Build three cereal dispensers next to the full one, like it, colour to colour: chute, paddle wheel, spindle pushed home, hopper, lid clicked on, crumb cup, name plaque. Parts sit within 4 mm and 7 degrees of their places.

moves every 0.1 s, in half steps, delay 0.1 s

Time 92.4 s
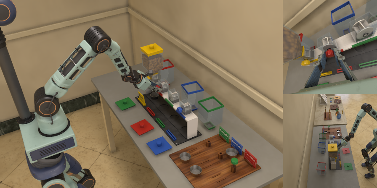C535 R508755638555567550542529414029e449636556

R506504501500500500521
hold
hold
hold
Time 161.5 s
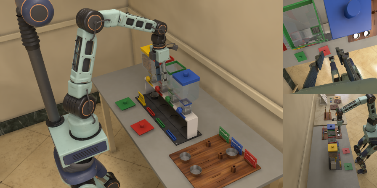C535 R512718593501600497546497411048e446612549

R458592507502496501500e499508524
R458592507
R458596507500496500500
R458592507500496500500
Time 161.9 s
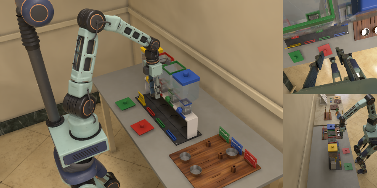C535 R503739594501600497548497412048e447614555

R457592509502496501500
R458594507502496501500
R458592507502496501500
R456594506502496501506
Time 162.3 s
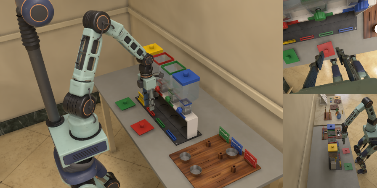C535 R494759596501600498551498414048e451620564

R458590507504496502500
R462584507504496502500
R470566505502496501500
R478546504
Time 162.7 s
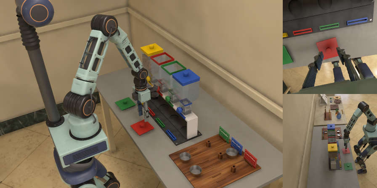C535 R486777597500600499553499415054e457628573

R487524502502498501500
hold
hold
hold
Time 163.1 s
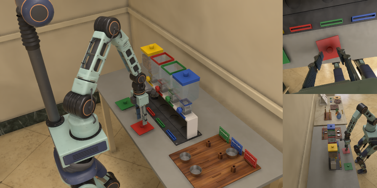C535 R484780598499600500554500416054e458630574

R501512498
R501526498
R500534500
R499532502
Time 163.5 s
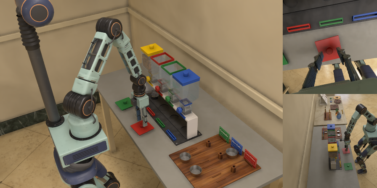C535 R484785597499600500554500416054e461633576

R499528502
R500524500
R501514498
hold
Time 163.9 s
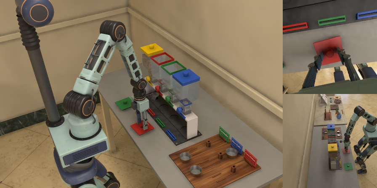C535 R484790598499600500554500416054e463637579

R500500500
R499500502500500500460
R500500500500500500460
R500500500500500500460
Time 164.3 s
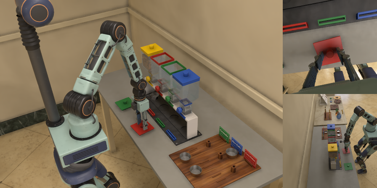C535 R484790598499600500554500416041e463637579

R500500500500500500460
hold
hold
hold
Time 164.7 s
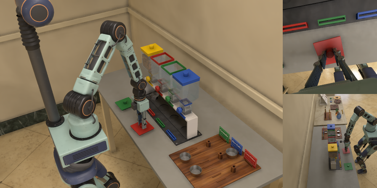C535 R484790598499600500554500416027e463637579

hold
R502476501
R504448505
R508422511502500501500
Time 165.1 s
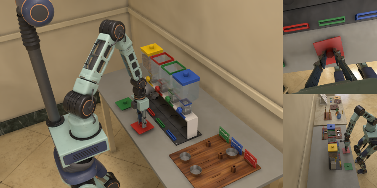C535 R484785598499600500554500416027e461633576

R511408517503500504500
R515398519503500504500
R517396520503500504500
R514398521
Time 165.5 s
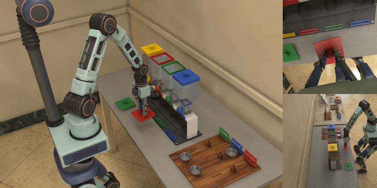C535 R487763602497600503554504416027e453621565

R516398522501500503500
R516396522501500503500
R517398520501498503500
R517398520501498503500
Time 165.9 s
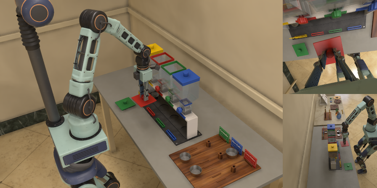C535 R491740607496600504555505416027e446614556

R517396520501500503500
R515400519
R516398522502500501500
R516396522
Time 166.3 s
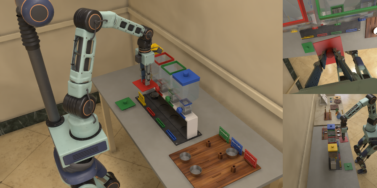C535 R494717611494600505555507417027e443611550

R516398522
R517400523501498503500
R521404529
R537426546500500500500e521520542
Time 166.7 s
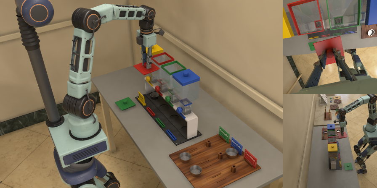C535 R498695616493600505555508417027e443611549

R551454567498502499500
R559484581495504497500
R564504585496508495500
R564510585497510492500
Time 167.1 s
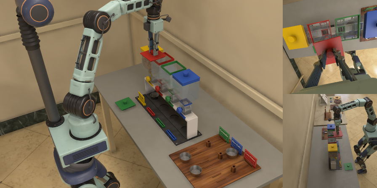C535 R510688632495600502553504415027e454622566

R558512575497510492500
R538524549498508495500
R519534524499504497500
R507522508
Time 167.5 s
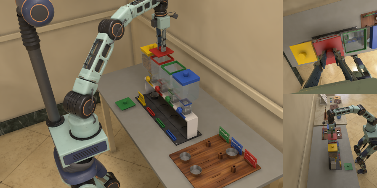C535 R519693643499600500548501412027e462635577

hold
hold
hold
R498514499
R498528499501502498500
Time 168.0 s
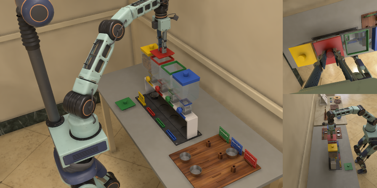C535 R519694643499600500548501412027e462635577

R498526499
R500516500
R500514500
R500518500
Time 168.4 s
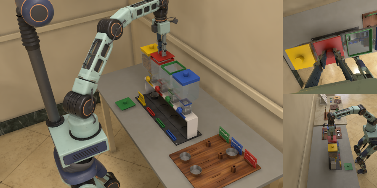C535 R518699643500600501547501412027e460634577

R500520500
R500524500
R500534500
R500544500
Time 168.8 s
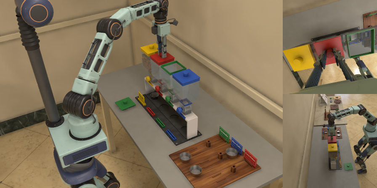C535 R518701643501600501547501412027e460633577

R500544500
hold
hold
R500532500
R500522500
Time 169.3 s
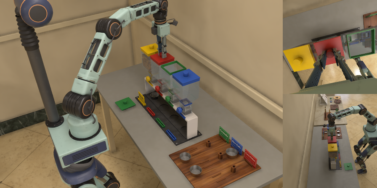C535 R518701643501600502547501412027e460633577

R500512500
R500504500498500504517
R500502500
hold
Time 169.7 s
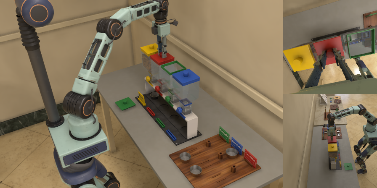C535 R518701643499600501547501412035e461634577

hold
R501498498
R501478498
R493458501
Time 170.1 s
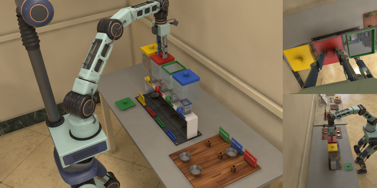C535 R518700643499600501547501412044e461634577

R461456509
R427468518498500499500
R407486523499502497500
R402508523499502497505
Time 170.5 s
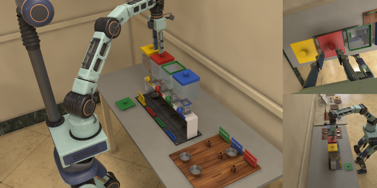C535 R508692646500600500547501412044e453628575

R413538520
R427564518
R442584515
R453594512
